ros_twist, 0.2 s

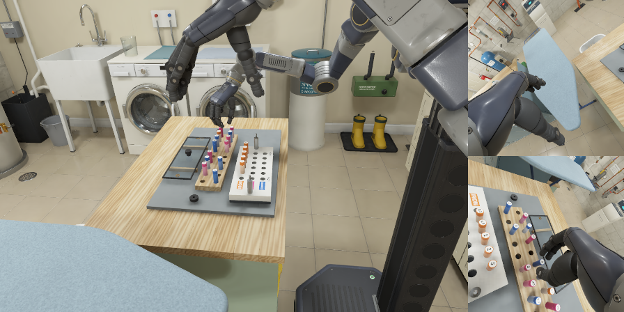R 531 -220 150, 0 0 -100, 72 69 0, 21, tips 15 29 124, 23 65 125, 6 65 125, -10 40 65, -21 39 60. L 420 361 471, 0 0 -100, -100 0 0, 96, tips 15 12 123, 21 -106 124, 4 -106 125, -13 -107 122, -28 -104 102. Base. Camera 321 816 627, 15 -85 -50, -99 -15 -5

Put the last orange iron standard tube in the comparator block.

right_twist: {linear: {x: 0.105, y: -0.203, z: -0.003}, angular: {x: 0.00, y: 0.00, z: -0.15}}
right_gripper: {position: 0.021}
right_thumb: {thumb_x: 0.000, thumb_y: 0.000, thumb_z: 0.000}
right_index: {index_x: 0.000, index_y: 0.000, index_z: 0.000}
right_middle: {middle_x: 0.000, middle_y: 0.000, middle_z: 0.000}
right_ring: {ring_x: 0.000, ring_y: 0.000, ring_z: 0.000}
right_little: {little_x: 0.000, little_y: 0.000, little_z: 0.000}
left_twist: {linear: {x: 0.000, y: -0.002, z: 0.000}, angular: {x: 0.00, y: 0.00, z: 0.00}}
left_gripper: {position: 0.096}
left_thumb: {thumb_x: 0.000, thumb_y: 0.000, thumb_z: 0.000}
left_index: {index_x: 0.000, index_y: 0.000, index_z: 0.000}
left_middle: {middle_x: 0.000, middle_y: 0.000, middle_z: 0.000}
left_ring: {ring_x: 0.000, ring_y: 0.000, ring_z: 0.000}
left_little: {little_x: 0.000, little_y: 0.000, little_z: 0.000}
cmd_vel: {linear: {x: 0.000, y: 0.000}, angular: {z: 0.00}}
